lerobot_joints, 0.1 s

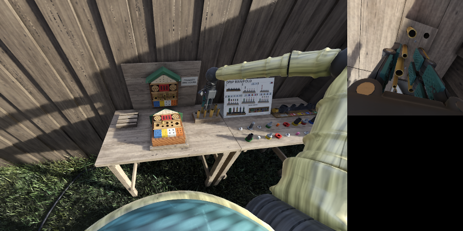R joints 134 54 32 103 -69 -67 -50, 721 -432 152, 0 0 -100, 99 -15 0, 28. Torso joints 664. Base. Camera 130 -25 669, 72 -20 -67, -27 -96 0
{"j1.pos": 134.0, "j2.pos": 54.4, "j3.pos": 31.8, "j4.pos": 102.6, "j5.pos": -69.2, "j6.pos": -66.7, "j7.pos": -50.3, "grip.pos": 25, "t1.pos": 663.5, "forward.pos": 0.0, "left.pos": 0.0, "turn_left.pos": 0.0}

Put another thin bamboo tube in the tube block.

{"j1.pos": 133.9, "j2.pos": 54.6, "j3.pos": 31.5, "j4.pos": 102.3, "j5.pos": -69.8, "j6.pos": -66.6, "j7.pos": -50.7, "grip.pos": 25, "t1.pos": 664.1, "forward.pos": 0.1, "left.pos": 0.0, "turn_left.pos": 0.0}
